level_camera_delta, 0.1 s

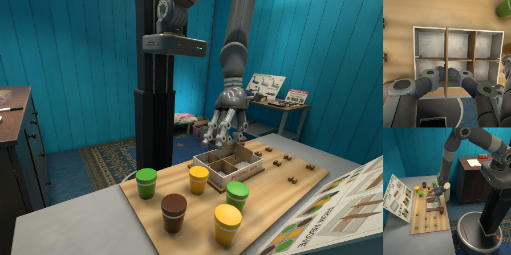R 159 237 556, 8 96 -28, -80 -10 -59, 0, tips 0 -13 175, 30 100 175, 0 8 177, -30 102 174. Base. Camera 341, 3 34 94, 100 -8 0

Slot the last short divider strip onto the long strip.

R502505495500500500500t500506498i500500500m500491496r500506496 B500500500
